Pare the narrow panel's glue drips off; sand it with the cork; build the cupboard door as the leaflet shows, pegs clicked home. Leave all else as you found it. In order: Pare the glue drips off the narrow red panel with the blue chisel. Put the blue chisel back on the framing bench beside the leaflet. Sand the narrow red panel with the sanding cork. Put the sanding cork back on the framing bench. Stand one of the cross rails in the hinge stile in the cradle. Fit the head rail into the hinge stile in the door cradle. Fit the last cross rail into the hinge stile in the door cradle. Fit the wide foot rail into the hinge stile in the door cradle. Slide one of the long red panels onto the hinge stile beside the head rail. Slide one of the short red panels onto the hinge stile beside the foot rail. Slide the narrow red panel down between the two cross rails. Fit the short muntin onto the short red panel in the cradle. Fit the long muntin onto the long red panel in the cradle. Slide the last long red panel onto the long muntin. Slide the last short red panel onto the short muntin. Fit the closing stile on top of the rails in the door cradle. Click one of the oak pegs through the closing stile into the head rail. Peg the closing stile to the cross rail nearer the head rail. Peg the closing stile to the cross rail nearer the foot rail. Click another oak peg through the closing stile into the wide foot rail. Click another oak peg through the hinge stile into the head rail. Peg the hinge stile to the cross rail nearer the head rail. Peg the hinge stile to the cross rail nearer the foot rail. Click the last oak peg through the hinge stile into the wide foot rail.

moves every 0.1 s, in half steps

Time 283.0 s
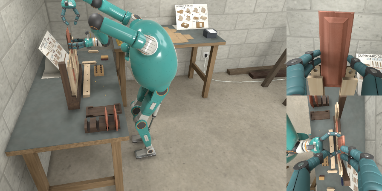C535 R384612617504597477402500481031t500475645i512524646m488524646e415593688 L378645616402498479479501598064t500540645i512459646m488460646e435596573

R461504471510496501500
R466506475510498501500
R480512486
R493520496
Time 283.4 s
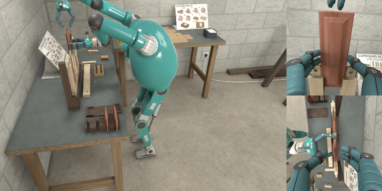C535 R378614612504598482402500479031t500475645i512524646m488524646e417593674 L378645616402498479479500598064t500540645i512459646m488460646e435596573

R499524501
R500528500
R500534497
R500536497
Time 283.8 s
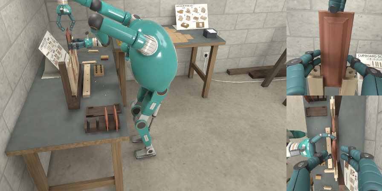C535 R378621612504598482402500479031t500475645i512524646m488524646e414596678 L378645616402498479479500598064t500540645i512459646m488460646e435596573

R500534500e490512521
R500528500
R501514501
hold
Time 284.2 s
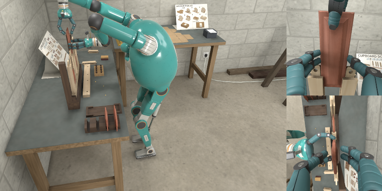C535 R378626612504598482402500479031t500475645i512524646m488524646e413599681 L378645616402498479479500598064t500540645i512459646m488460646e435596573

R500500500
hold
Rt500504500i500497500m500496500
Rt500505500i500496500m500495500
R500500500501500501500t500505500i500496500
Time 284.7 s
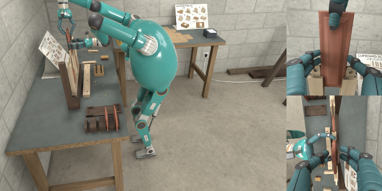C535 R378626612504598482402500479025t500479645i512521646m488520646e413599681 L378645616402498479479500598064t500540645i512459646m488460646e435596573

Rt500505500i500496500m500495500
Rt500505500i500496500m500495500
Rt500505500i500496500m500495500
Rt500505500i500496500m500495500
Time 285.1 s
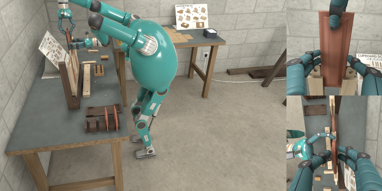C535 R378626612503598482402500479015t500484646i512516646m488516647e413599681 L378645616402498479479500598064t500540645i512459646m488460646e435596573

Rt500502500i500496500m500498500
Rt500499500i500496500m500501500
Rt500506498i500497499m500495498
Rt500517492i500490496m500487495
Rt500527486i500483492m500480491
Rt500528484i500480490m500478490
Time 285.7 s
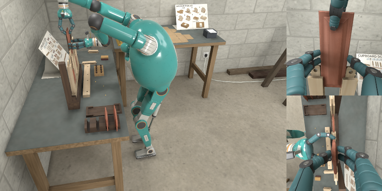C535 R378626612503598482402499479010t500487645i512514646m488514646e413599681 L378645616402498479479500598064t500540645i512459646m488460646e435596573

Rt500526485
hold
Ri500480491
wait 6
Lt500484498i500513499m500513499
Lt500499500i500501500m500501500
Lt500501500i500499500m500499500
Lt500502500i500497500m500498500
Lt500503500i500497500m500497500
Lt500508500i500492500m500492500
Lt500509500m500492500
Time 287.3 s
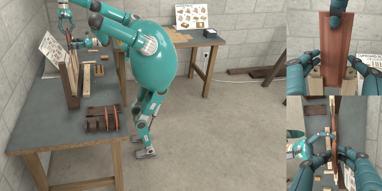C535 R378626612503598482402499479010t500487645i512514646m488514646e413599681 L378645616402498479479500598071t500544645i512456647m488456646e435596573

Lt500506500i500495500m500495500
Lt500502500
hold
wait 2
R501510499 L510500501
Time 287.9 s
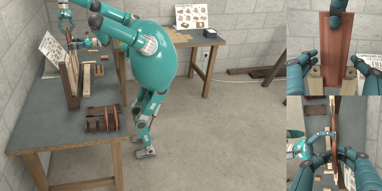C535 R378626612503598482402499479010t500487645i512514646m488514646e413599681 L378645616402498479479500598084t500551645i512450647m488450647e435596573

R501526499 L524500504
R499544499 L541500504e505490518
R499558499 L561500500e513472535
R500564500 L560500478e523456531
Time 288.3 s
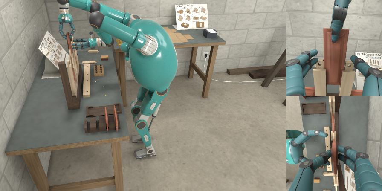C535 R378635612503598482402499479010t500487645i512514646m488514646e410603684 L387645616402498479479500598084t500551645i512450647m488450646e437593577

R500566500 L543500441e528448508
R500564497 L528500416e528460474
R500566497500498500500 L523500408501498499500e522476446
R499562499 L519504423e522474469
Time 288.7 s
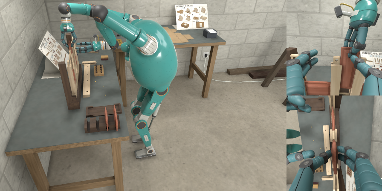C535 R378650612504598482402500479010t500487645i512514646m488514646e407611688 L395646600402498479479500598084t500551645i512450647m488450646e442585572

R500534500 L512500453500500500500e536450540
R501528501 L510506479499502499500e557434639
R501526501 L504498487500498500500e565446655
R501526501 L501494490500494500500e540478583
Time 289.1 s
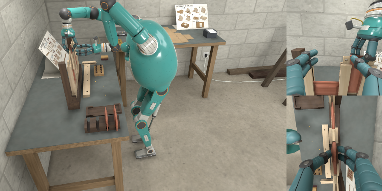C535 R378657612503598482402499479010t500487645i512514646m488514646e406615689 L397645593402497481481500598084t500551645i512450647m488450647e453573593

R499518499t500525487i500479490m500478490
R499502496
hold
hold
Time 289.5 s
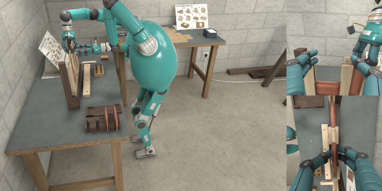C535 R378660611503598482402499479010t500487645i512514646m488514646e406616690 L397645592402498479479500598084t500551645i512450647m488450647e455573595

hold
hold
R501514499
R501526499
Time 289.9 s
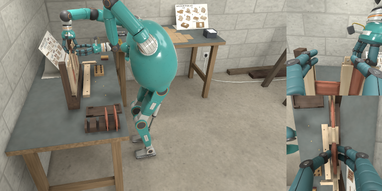C535 R378661611503598482402499479010t500487645i512514646m488514646e406617690 L397645592402498479479500598084t500551645i512450647m488450647e455572595

R500526500
R500518500
R500512500
hold
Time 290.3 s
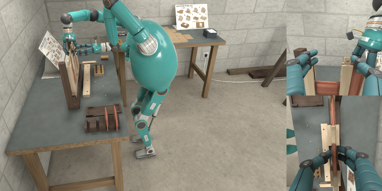C535 R378664611503598482402499479010t500487645i512514646m488514646e405618691 L397645592402498479479500598084t500551645i512450647m488450647e455572595

R500508500501500499500
hold
hold
Rt500519490i500484493m500483493 L500504506501502493500e530484543
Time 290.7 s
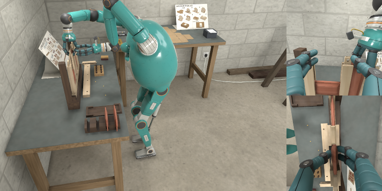C535 R378664611503598482402499479010t500487645i512514646m488514646e405618690 L397645592402498479479500598084t500551645i512450647m488450647e455573595

Rt500507497i500494498m500494498 L502506507504500484500e562474577
Rt500499500i500501500m500501500 L504506510505498474500e558462523
Rt500498500i500502500m500502500 L510512513506498465500e534454433
R499508496t500497500i500503500m500503500 L513516513509498456500e525454377
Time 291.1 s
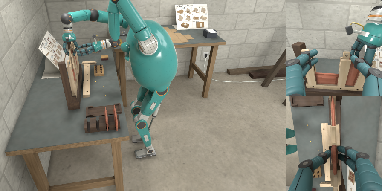C535 R379664612503598482402499479014t500485645i512516646m488515646e405618690 L398647595404517478478501598084t500551645i512450647m488450647e465565598

Rt500497500i500504500m500504500 L513518515509500450500e525468368
Rt500487500i500512500m500512500 L512514520509502448500e526478384
Rt500484500i500514500m500515500 L512514522512502447500e521492403
L514518514516496452500e507506412
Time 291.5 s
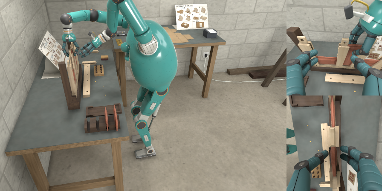C535 R378665611503598482402499479035t500473645i512525646m488525646e405618690 L401652599418553481478501598084t500551645i512450647m488450647e470560573

Ri500507500 L514520500520490456500e494522411
L515514479526480470500e491530403
L521512459532468484500e491540397
L523514447534462488500e498548395
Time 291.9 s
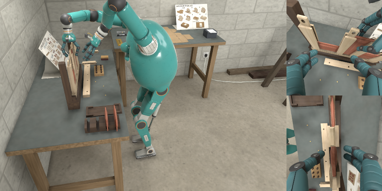C535 R378665611504598482402500479048t500467645i512532646m488532646e405619690 L404656596434573484467491594084t500551645i512450647m488450646e468566552

L522514446532460490500e504552404
L520514447530458490500e508554411
L522510449530456490500e517548425
L522512449528454488500e520546433
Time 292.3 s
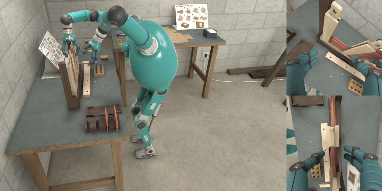C535 R378665611504598482402500479048t500467645i512532646m488532646e405619690 L410660583447584485435472571084t500551645i512450647m488450647e471578532

L520512450527454490500e525540443
L520514447525454488500
L520510447522454488500
L522514449520452488500
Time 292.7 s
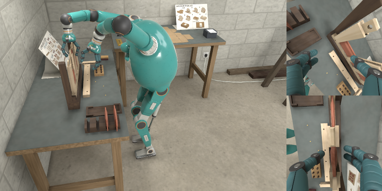C535 R378665611504598482402500479048t500467645i512532646m488532646e405619690 L415662571460591486413467537084t500551645i512450647m488450647e477585520

L520514450520452488500
L522512449517452488500
L520512447517452488500
L519514449515450487500e528516480
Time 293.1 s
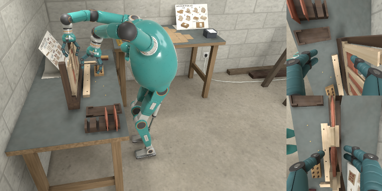C535 R378665611504598482402500479048t500467645i512532646m488532646e405619690 L420665561472595487404472503084t500551645i512450647m488450647e484591513

L520514450513450487500e525514483
L520512450510450487500e520520483
L520512447508448489500e519528480
L520514447507448487500
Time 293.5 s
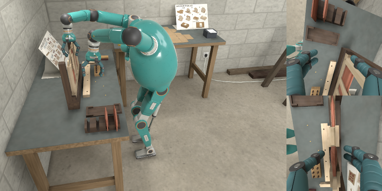C535 R378665611504598482402500479048t500467645i512532646m488532646e405619690 L425668548487599488410484459084t500551645i512450647m488450646e490596509

L522514449505450486500
L522512449503448486500
L522512449501448487500
L519514449501450487500
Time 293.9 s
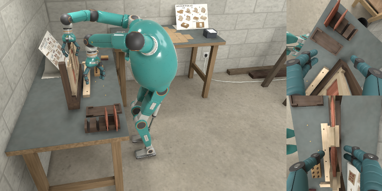C535 R378665611504598482402500479048t500467645i512532646m488532646e405619690 L430671537502599490432494427084t500551645i512450647m488450647e493600506

L519514449500452486500
L518510456498458487500
L515510464497464489500
L511508474496474493500
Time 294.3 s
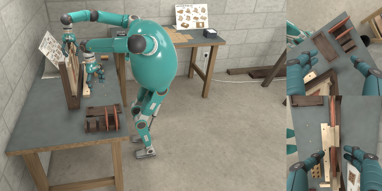C535 R378665611504598482402500479048t500467645i512532646m488532646e405619690 L434674527514599493460499408084t500551645i512450647m488450646e495602505

L507504482497482494500
L503502491
R500496500
R500480500
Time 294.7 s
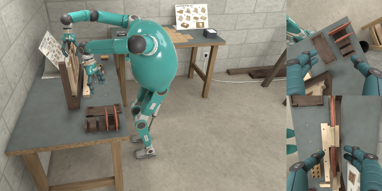C535 R378665611504598482402500479048t500467645i512532646m488532646e405619690 L435675525517598493467499405084t500551645i512450647m488450647e495603505

R501460501
R506444503
R517438505
R551448510
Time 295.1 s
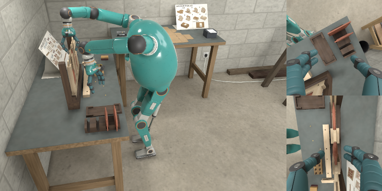C535 R380654612504598482402500479048t500467645i512532646m488532646e406613690 L435675525517598493467499406084t500551645i512450647m488450646e495603505

R577464521500498500500e508472544
R573486545503488503500
R551506566504478504500
R521528582506466503500
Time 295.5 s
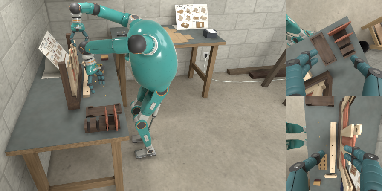C535 R395650621502599484405497470048t500467645i512532646m488532646e408610702 L436675525517598493467499406084t500551645i512450647m488450646e495602505

R499538593507458504500
R492544598507456504500
R489544598507456504500
R489542598506456503500e524520582
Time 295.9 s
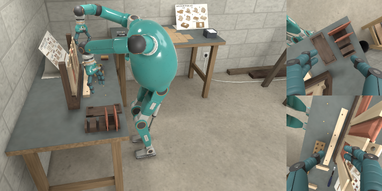C535 R394658640502599488417495444048t500467645i512532646m488532646e410617720 L435675525517598493467499406084t500551645i512450647m488450647e495602505

R490540596506456503500
R490542596506454503500
R490542596504454501500
R489544598504456501500
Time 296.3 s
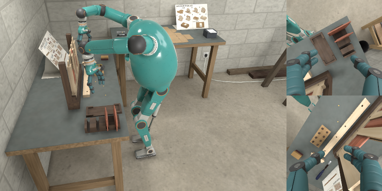C535 R391668664501600493444495417048t500467645i512532646m488532646e418621738 L435674525517598493467499406084t500551645i512450647m488450647e495603505

R490542596506456503500
R490542596506454503500
R490542596504454501500
R489542598504456501500
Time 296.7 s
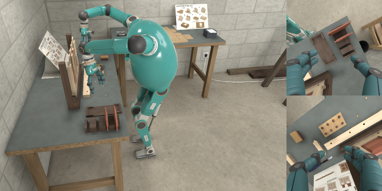C535 R388678686500600496475497403048t500467645i512532646m488532646e428624751 L435675525517598493467499406084t500551645i512450647m488450646e495603505

R490542596504460501500
R490542596504466499500e547494537
R489542598504472499500e546492533
R490540596503482500500e543494528
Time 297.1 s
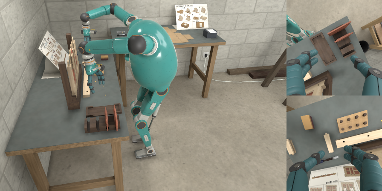C535 R385687707500600499502499400048t500467645i512532646m488532646e439623760 L435675525517598493467499406084t500551645i512450647m488450646e495603505

R492542598e543494525
R490538596e539490521
R489544598500500500500
R489544595
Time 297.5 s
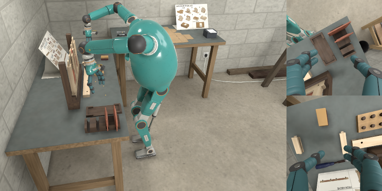C535 R383697729500600500505500400048t500467645i512532646m488532646e447622765 L435675525517598493467499406084t500551645i512450647m488450647e495602505

R489540595
R490540596
R490540599500500500500
R489540595
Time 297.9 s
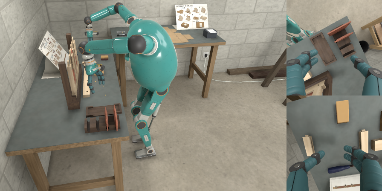C535 R380706751500600499505499400048t500467645i512532646m488532646e450623766 L435675525517598493467499406084t500551645i512450647m488450647e495602505

R490542594
R490540591
R490536585
R491528567
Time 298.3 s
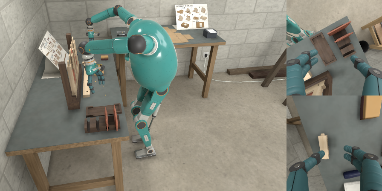C535 R378715771500600499504499400048t500467645i512532646m488532646e448629766 L435675525517598493467499406084t500551645i512450647m488450647e495602505

R495520545
R497508520
R500502506
hold
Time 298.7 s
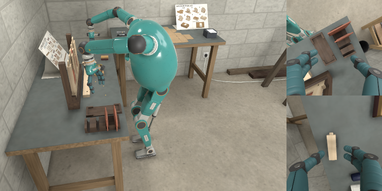C535 R377718777500600500504500400048t500467645i512532646m488532646e447632766 L435675525517598493467499406084t500551645i512450647m488450647e495602505

hold
R493508507499498501500t500502500i500499500m500499500
R487518513t500505500i500496500m500496500
R490528510t500502500i500499500m500499500
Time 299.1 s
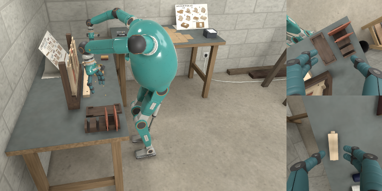C535 R376720779499600499505499400043t500470645i512530646m488530646e445634765 L435675525517598493467499406084t500551645i512450647m488450647e495602505

R494534503t500499500e486514492
R497538500
R497536500
R500534500
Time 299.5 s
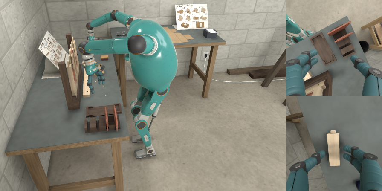C535 R375728779499600499505499400046t500468645i512531646m488531646e442638763 L435675525517598493467499406084t500551645i512450647m488450647e495603505

R500528500
R500516500
hold
hold
R500502500
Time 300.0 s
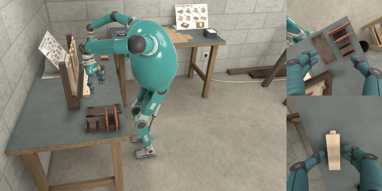C535 R375731779499600499505499400046t500468645i512531646m488531646e441640763 L435675525517598493467499406084t500551645i512450647m488450647e495603505

hold
hold
hold
Rt500504500i500496500m500495500
hold
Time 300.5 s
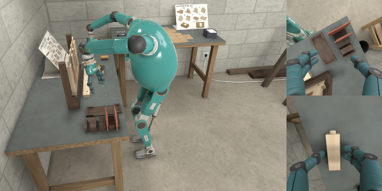C535 R375732779499600499505499400044t500469645i512530646m488530646e441641763 L435675525517598493467499406084t500551645i512450647m488450647e495603505

Rt500504500i500496500
Rt500504500i500496500m500495500
Rt500504500i500496500
Rt500504500i500496500m500496500
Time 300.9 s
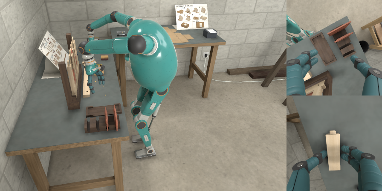C535 R375732779499600499505499400033t500474645i512525646m488524646e441641763 L435675525517598493467499406084t500551645i512450647m488450647e495603505

Rt500504500i500496500m500496500
Rt500504500i500496500m500496500
Rt500504500i500496500m500496500
Rt500499500i500496500m500501500
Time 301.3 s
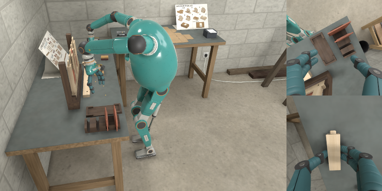C535 R375732779499600499505499400027t500477646i512521646m488521647e441641763 L435675525517598493467499406084t500551645i512450647m488450647e495603505

Rt500510497i500494498m500493498
Rt500520491i500486495m500485494
Rt500529486i500480492m500478491
Rt500525488
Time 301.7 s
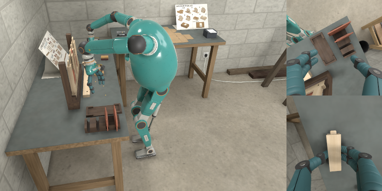C535 R375732779499600499505499400021t500481644i512519646m488519646e441641763 L435675525517598493467499406084t500551645i512450647m488450646e495603505

Ri500480492m500478492
Rt500524489
hold
hold
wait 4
